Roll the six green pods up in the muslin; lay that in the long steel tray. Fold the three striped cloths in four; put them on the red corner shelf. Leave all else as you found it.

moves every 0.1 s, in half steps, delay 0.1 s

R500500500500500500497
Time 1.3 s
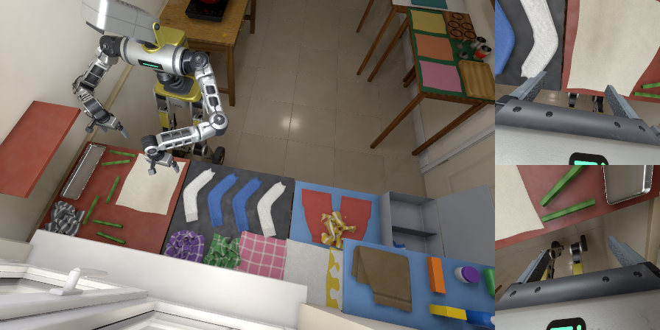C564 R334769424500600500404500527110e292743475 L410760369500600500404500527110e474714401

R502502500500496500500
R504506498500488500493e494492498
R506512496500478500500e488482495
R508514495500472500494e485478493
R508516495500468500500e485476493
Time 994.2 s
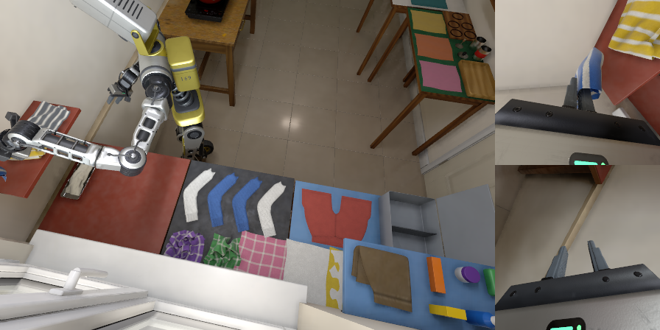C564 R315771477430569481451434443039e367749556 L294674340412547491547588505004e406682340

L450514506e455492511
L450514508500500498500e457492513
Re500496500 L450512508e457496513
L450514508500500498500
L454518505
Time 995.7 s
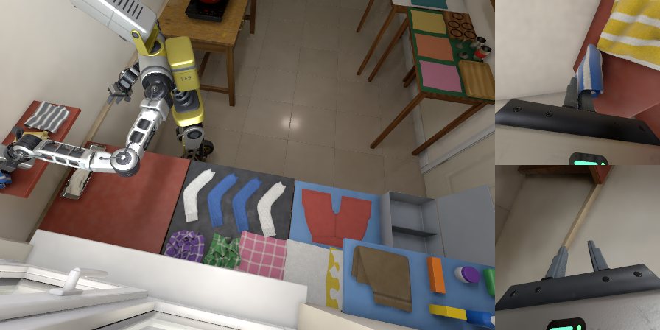C564 R315771477430569481451434443039e367748556 L284697340414550490549587505004e401688340

L508512499
hold
L500500500
hold
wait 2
L506502502
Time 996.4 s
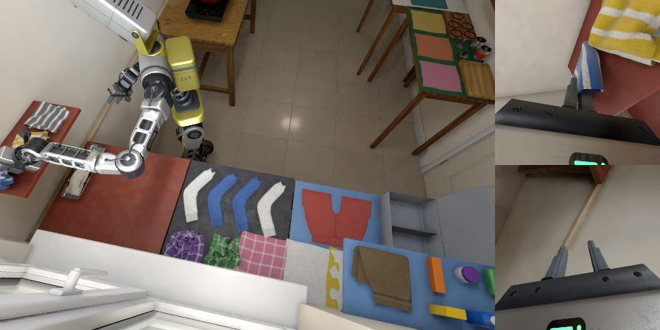C564 R315771477430569481451434443039e367748556 L286699340414550490549587506004e403689340

L512504503
L517508507
L519510509
L519516509
L517520507
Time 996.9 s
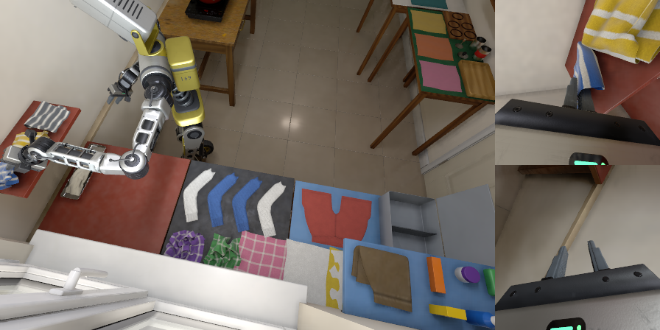C564 R315771477430569481451434443039e367748556 L290701341414550490549587505004e407689339

L514522503
L510524501
L506526500
L504526498
L502520498
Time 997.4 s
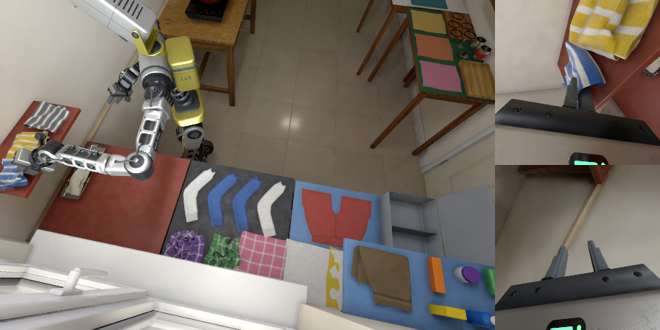C564 R315771477430569481451434443039e367748556 L293708342414550490549587506004e411690339

L500514500
L500508500
hold
L500500500
hold
L500498500500500500507
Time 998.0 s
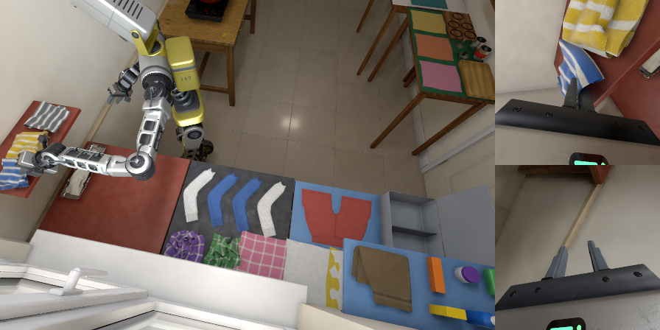C564 R315771477430569481451434443039e367748556 L293711342414550490549587506004e412691339

L498496500
L498496500500500498512
L498496500
L502502502
hold
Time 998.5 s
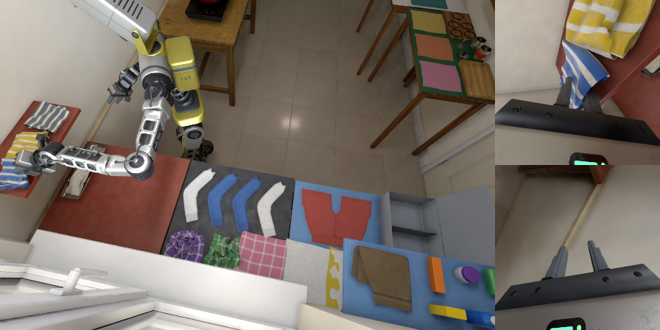C564 R315771477430569481451434443039e367748556 L292709342414550490550587505021e411690339

L502500502
L508496501
L514492501500500500503
L522484502
L528482504
L528480502
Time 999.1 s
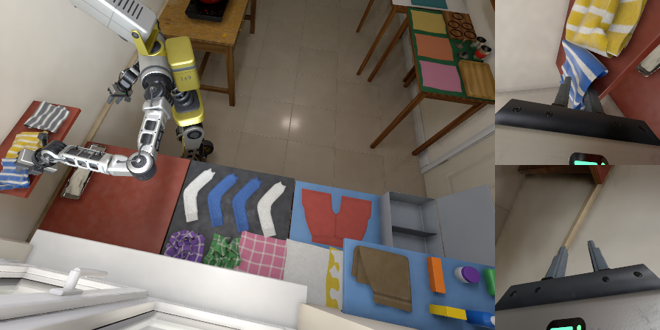C564 R315771477430569481451434443039e367748556 L296707342414550490550587505025e414690339

L528480502500500500503
L528480504
L526478502500500500503
L524476502
L524476504
